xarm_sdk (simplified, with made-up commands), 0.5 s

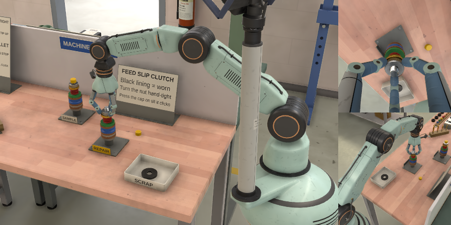R 516 398 162, 0 1 -100, -40 -92 -1, 35, tips 0 -25 147, 22 12 146, -22 12 146. Base. Camera -838 962 1000, 73 -46 -50, -52 -85 1
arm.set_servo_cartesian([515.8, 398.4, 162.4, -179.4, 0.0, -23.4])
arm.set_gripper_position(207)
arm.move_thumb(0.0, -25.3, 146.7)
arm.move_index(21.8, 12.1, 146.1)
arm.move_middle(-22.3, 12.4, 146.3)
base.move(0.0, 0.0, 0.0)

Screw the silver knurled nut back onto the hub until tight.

arm.set_servo_cartesian([515.1, 398.2, 163.1, -179.7, -0.6, 18.0])
arm.set_gripper_position(297)
arm.move_thumb(0.0, -33.1, 146.9)
arm.move_index(29.0, 16.7, 146.2)
arm.move_middle(-27.8, 15.9, 146.4)
base.move(0.1, 0.0, 0.0)
